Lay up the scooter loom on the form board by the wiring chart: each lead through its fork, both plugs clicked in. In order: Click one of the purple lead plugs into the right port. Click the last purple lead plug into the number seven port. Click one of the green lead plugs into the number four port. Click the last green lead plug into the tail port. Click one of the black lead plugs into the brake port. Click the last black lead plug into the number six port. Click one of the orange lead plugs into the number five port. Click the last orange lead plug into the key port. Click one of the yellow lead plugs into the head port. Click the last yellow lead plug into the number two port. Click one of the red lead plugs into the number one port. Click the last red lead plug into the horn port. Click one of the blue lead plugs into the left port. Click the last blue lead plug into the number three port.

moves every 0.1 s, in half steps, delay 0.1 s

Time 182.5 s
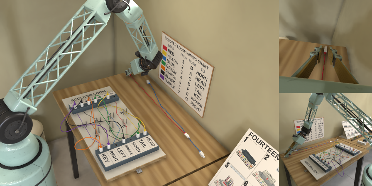C536 R493748645463567564587501549027e474594547

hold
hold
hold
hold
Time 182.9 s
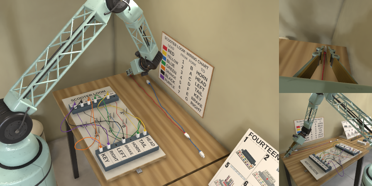C536 R493749645463567564587501549012e474594547

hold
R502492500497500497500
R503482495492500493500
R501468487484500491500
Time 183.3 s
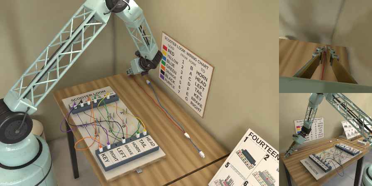C536 R493748644464568564587500549012e474593547

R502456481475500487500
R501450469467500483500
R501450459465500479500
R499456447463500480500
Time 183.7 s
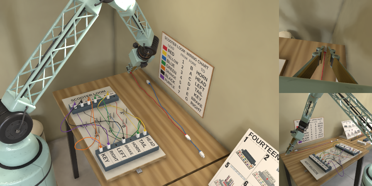C536 R494739639471581551587500549013e464583544

R495462440463498480500
R494466436463498480500
R492464434461500480500
R494464434461500480500
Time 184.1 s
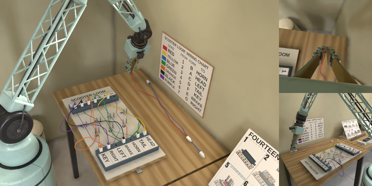C536 R493731626483593531587499549012e451571539

R494466434461500480500
R494466434461498480500
R490468435459498480500
R488470437459500480500
